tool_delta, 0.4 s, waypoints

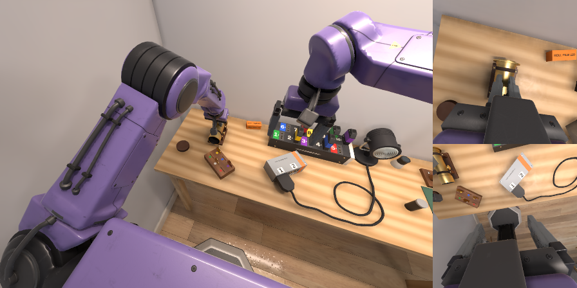R 194 326 276, 0 100 0, 95 0 -31, 94. L 11 563 549, 11 91 39, 96 0 -28, 14. Camera 651, 0 80 60, 100 0 0

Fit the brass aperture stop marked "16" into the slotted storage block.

R500500500 L505500486500500500486
